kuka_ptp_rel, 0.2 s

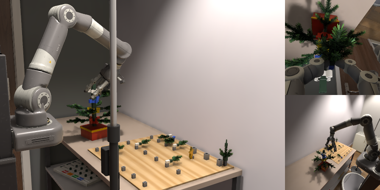R joints -32 23 -14 98 14 83 137, 503 315 1059, -24 45 -86, -93 -36 7, 5, tips 0 -16 175, 30 95 177, 0 12 177, -30 94 176. Torso joints 739. Base. Camera -204 -1408 1436, 48 85 -21, 87 -49 1

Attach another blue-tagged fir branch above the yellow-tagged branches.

PTP_REL {A1 -2.89, A2 1.01, A3 0.07, A4 -0.67, A5 2.75, A6 -3.58, A7 6.14}
GRIP(0.0)
